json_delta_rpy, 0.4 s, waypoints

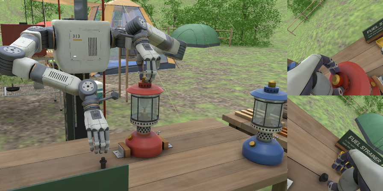R 660 -79 82, 7 0 -100, 100 0 7, 33, tips 15 23 124, 21 70 125, 4 71 125, -13 71 121, -28 72 110. L 590 124 312, 0 0 -100, -99 -12 0, 38, tips 15 -19 124, 26 -71 125, 9 -73 125, -10 -42 60, -22 -40 54. Base. Camera 1548 -340 524, -87 42 -26, 43 90 2

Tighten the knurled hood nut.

{"right": {"position": {"x": 0.4, "y": -0.5, "z": -0.2}, "thumb": {"thumb_x": 0.1, "thumb_y": -0.2, "thumb_z": 0.0}, "middle": {"middle_x": 0.0, "middle_y": 0.1, "middle_z": 0.0}, "little": {"little_x": 0.0, "little_y": 0.2, "little_z": 0.0}}, "left": {"position": {"x": 0.0, "y": 0.0, "z": 0.2}, "rotation": {"roll": 0.0, "pitch": 0.0, "yaw": 10.5}, "grip": 0.37, "thumb": {"thumb_x": 0.2, "thumb_y": -3.1, "thumb_z": 0.1}, "index": {"index_x": -1.8, "index_y": -1.6, "index_z": 0.5}, "middle": {"middle_x": -1.9, "middle_y": 0.2, "middle_z": 0.8}, "ring": {"ring_x": 0.0, "ring_y": 2.0, "ring_z": 4.6}, "little": {"little_x": 0.9, "little_y": 1.8, "little_z": 2.6}}}
